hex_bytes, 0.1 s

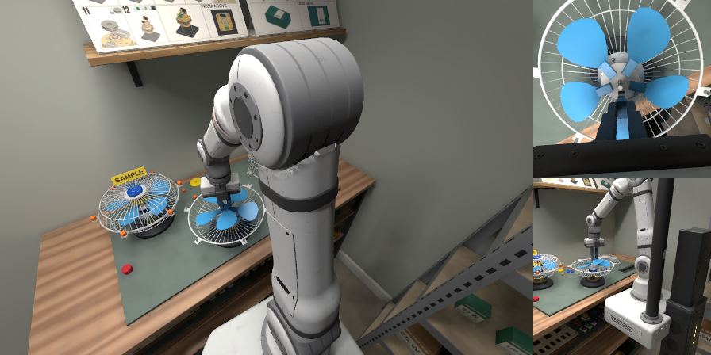R -136 521 436, 0 100 0, 98 0 19, 13. Base. Camera 707, 0 67 74, 100 0 0

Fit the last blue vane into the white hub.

800801859800800800FFE800800800
